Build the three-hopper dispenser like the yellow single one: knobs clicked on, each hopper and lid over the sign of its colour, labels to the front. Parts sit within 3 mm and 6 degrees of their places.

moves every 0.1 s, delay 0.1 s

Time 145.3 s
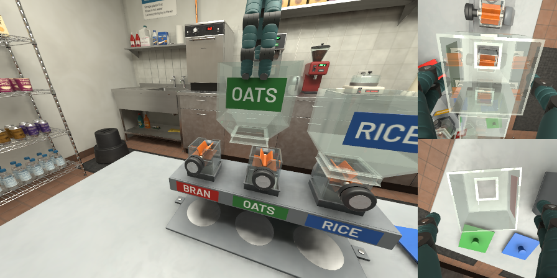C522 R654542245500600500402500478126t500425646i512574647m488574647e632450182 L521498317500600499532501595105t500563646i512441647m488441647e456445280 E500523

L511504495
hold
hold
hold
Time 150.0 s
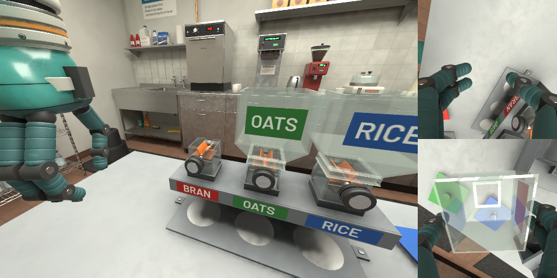C522 R626530274500600500411500454105t500438647i512560647m488560647e635448201 L454533290500600500496500600047t500535646i512471646m488471647e388453265 E500523

R447483519500492500500 L467526486500494500500t500495499i500502500m500503499
R445484511500492500500 L474520489500496500500t500490498i500507499m500507499
R444485503500492500500 L481515492500497501500t500499500i500501500m500501500
R445485494500492501500 L491508496t500500501i500498501m500497501
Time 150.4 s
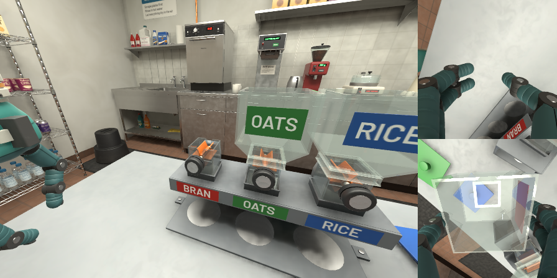C522 R603522281501600500418501443105t500438647i512560647m488560647e635448213 L440544284500600500488500599034t500527644i512475646m488476646e377458255 E500523

R446485487500492501500e494492515 L497502499t500502501
R449484479500492500500
R450484474500493500500 Li500499500
R450485474499493501500
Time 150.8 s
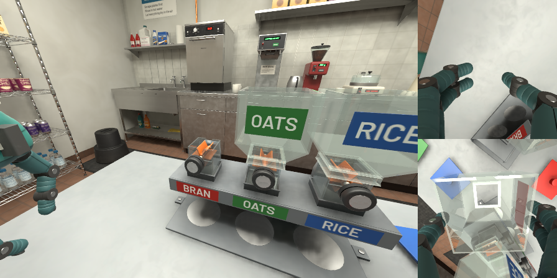C522 R580515274501600501425502434105t500438647i512560647m488560647e632445221 L438545283500600500487500599039t500529645i512472647m488473647e376459254 E500523

R449485479499493501500
R446486486499494501500
R444487494500495501500e470482548 L500500500
R442487502500495500500e461478552
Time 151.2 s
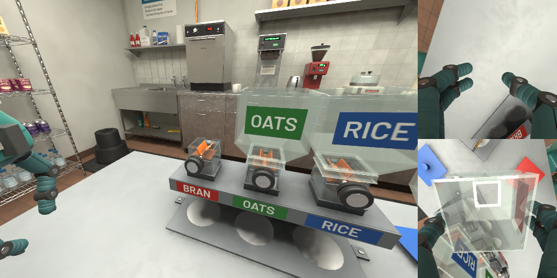C522 R557509266501600501432501427105t500438647i512560647m488560647e627440234 L439545283500600500487500599039t500529645i512472647m488472647e376459254 E500523

R443487508499495500500e455482551
R444488514499495501500e452487546
R445488518500495501500e451489539
R446489521500495501500e450491533
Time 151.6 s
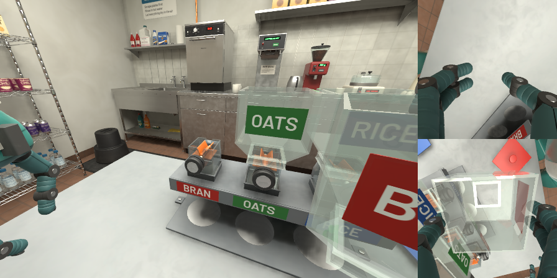C522 R532504270502600500438501422105t500438647i512560647m488560647e607432256 L439545283500600500487500599039t500529645i512472647m488472647e376458254 E500523

R447489524500495501500
R449490527500494501500
R451491530501494500500
R453492534501495500500
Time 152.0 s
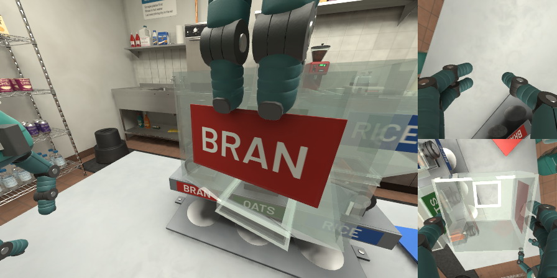C522 R509500281501600500444500417105t500438647i512560647m488560647e585430270 L439545283500600500487500599039t500529645i512472647m488472647e376459254 E500523

R455493537501495501500
R460495542501494501500
R467496546501493501500
R484498550500492500500
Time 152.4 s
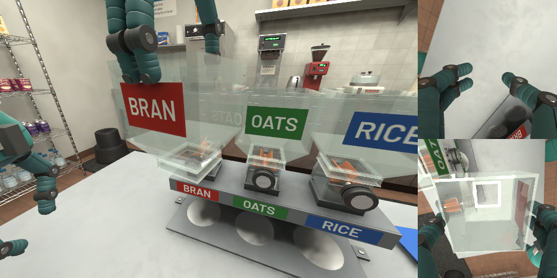C522 R490497298501600500452500412105t500438647i512560647m488560647e564433277 L439545283500600500487500599039t500529645i512472647m488472647e376459254 E500523

R501500552501492500500
R514503546501493501500
R520504537501494501500
R519505527501495500500
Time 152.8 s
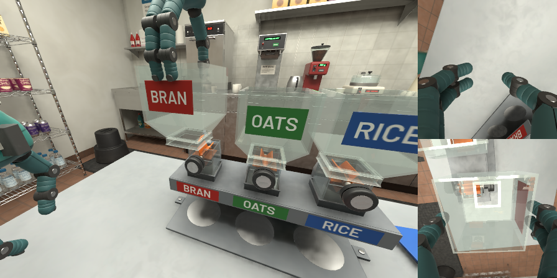C522 R491498318501600499462499407105t500438647i512560647m488560647e555440280 L439545283500600500487500599039t500529645i512472647m488472647e376459254 E500523

R514504519501496500500
R507502510
hold
R500499500
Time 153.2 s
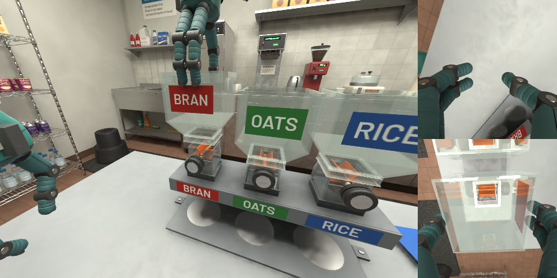C522 R495499325500600500467500406105t500438647i512560647m488560647e556443281 L439545283500600500487500599039t500529645i512472647m488472647e376459254 E500523

hold
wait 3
L501500499
hold
hold
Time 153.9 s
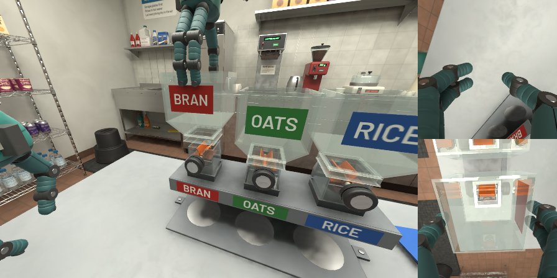C522 R495499325501600500467500406105t500438647i512560647m488560647e556443281 L439545283500600500487500599039t500529645i512472647m488472647e376459254 E500523

hold
R502504500
R503509500
R502511501
R501510500
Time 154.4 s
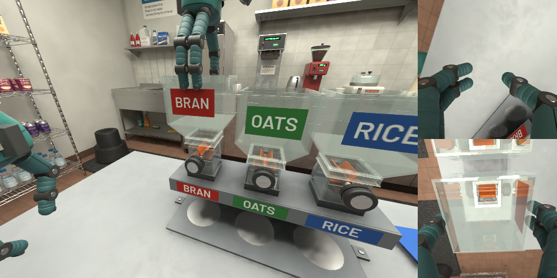C522 R496501325500600500467500406105t500438647i512560647m488560647e557444281 L439545283500600500487500599039t500529645i512472647m488472647e376459254 E500523

R500508500
R500506500501500501500
R500504500
R501502500500500500500
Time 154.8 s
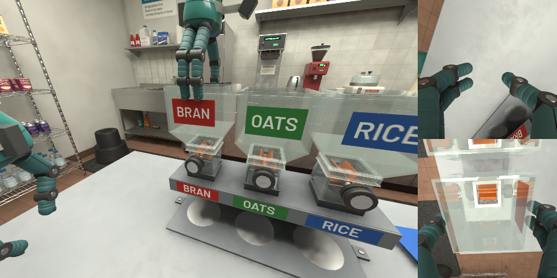C522 R496505325500600501467501406105t500438647i512560647m488560647e558445282 L439545283500600500487500599039t500529645i512472647m488472647e376459254 E500523

hold
hold
hold
R500501500t500508501i500493501m500494501
Rt500501500i500500501m500500501
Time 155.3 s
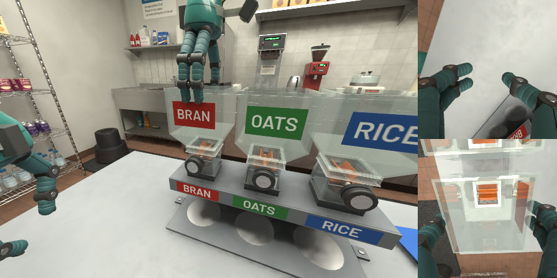C522 R496506325500600501466501406105t500438647i512560647m488560647e558446282 L439545283500600500487500599039t500529645i512472647m488472647e376459254 E500523

R500498500t500499500i500502500m500502500
R499496500t500497500i500502500m500502500
R499491500t500496500i500503500m500503500
R500486499t500492500i500508500m500508500
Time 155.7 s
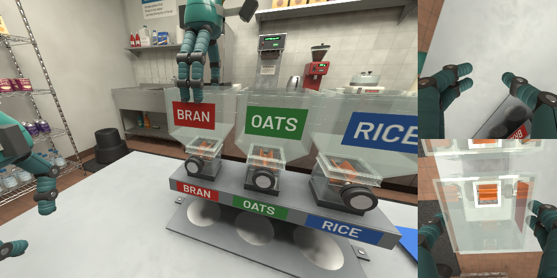C522 R496505325500600501466501406110t500436646i512562647m488562648e558445282 L439545283500600500487500599039t500529645i512472647m488472647e376459254 E500523

R501480500t500493500i500508500m500508500
R503476502t500501500i500496499m500497499
R518481512t500514499i500489499m500490499
R536489524t500513499i500490499m500490499
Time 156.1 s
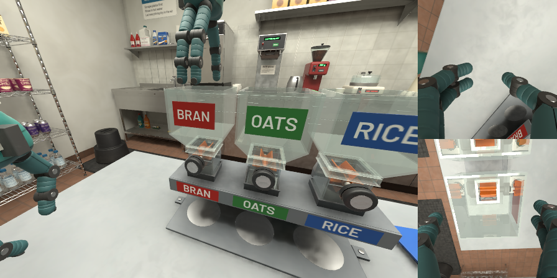C522 R497497325500600501467501406122t500429646i512568647m488569648e558442281 L439545283500600500487500599039t500529645i512472647m488472647e376459254 E500523

R548496530t500509499i500489500m500490500
R553500531t500505500i500488500m500489500
R554505528t500504500i500488500m500488500
R555510524t500505500i500488500m500489500
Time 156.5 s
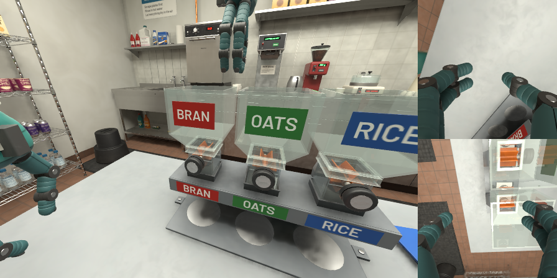C522 R515494337500600500467500406093t500443646i512553647m488554647e565443281 L439545283500600500487500599039t500529645i512472647m488472647e376459254 E500523

R554519519t500507500i500488500m500489500
R552529513t500508500i500488500m500488500
R549536508t500509500i500488500m500488500
R546540504t500509500i500490500m500488500
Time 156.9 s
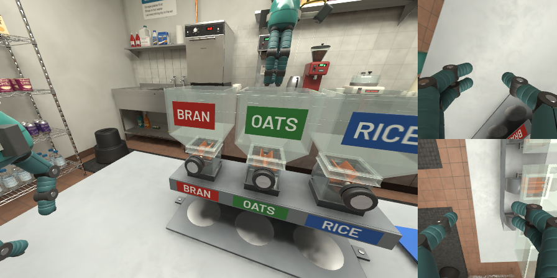C522 R539503346499600500466500406072t500451646i512538647m488540647e576449280 L439545283500600500487500599039t500529645i512472647m488472647e376459254 E500523

R543543500t500509500i500495500m500495500e529516494
R541545498t500511500i500496500m500495500
R539546497t500512500
R538545496t500502499i500496499m500496499
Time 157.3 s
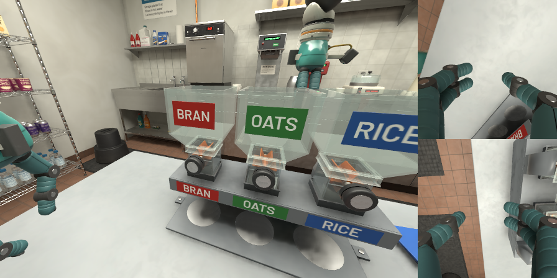C522 R558521347499600500467500406051t500462646i512530647m488531647e589457278 L439545283500600500487500599039t500529645i512472647m488472647e376459254 E500523

R533540495t500506498i500493498m500492498
R528534494t500503500i500498500m500498500
R522526495t500510498i500496499m500495499
R516519497t500501501i500504501m500503501
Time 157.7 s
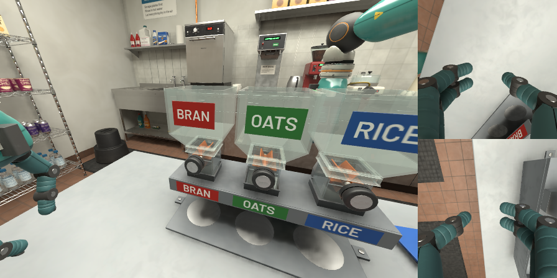C522 R573539345499600500467500406037t500470645i512524646m488525646e597465275 L439545283500600500487500599039t500529645i512472647m488472647e376459254 E500523

R508510498
Rm500504501
R500499500
hold
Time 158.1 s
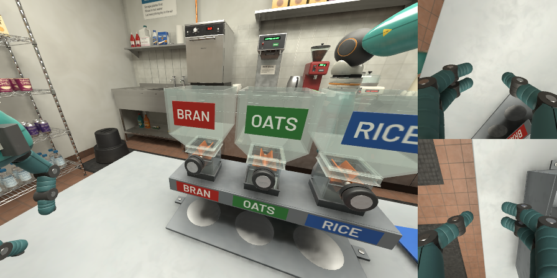C522 R577544344499600501467500406039t500471646i512528646m488527647e600468274 L439545283500600500487500599039t500529645i512472647m488472647e376459254 E500523

hold
hold
hold
R499500501
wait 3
B499498501
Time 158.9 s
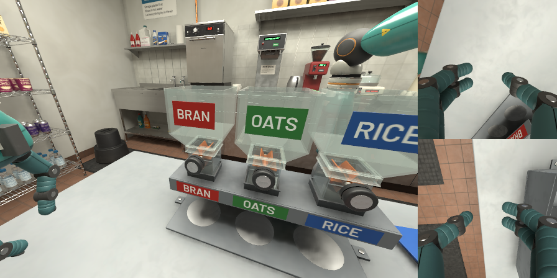C522 R577544344499600500466500406039t500471646i512528646m488528647e599468274 L439545283500600500487500599039t500529645i512472647m488472647e376459254 E500523

B496493501
B492486500
L502499499500500500500 B487479500
L502499499 B483474500
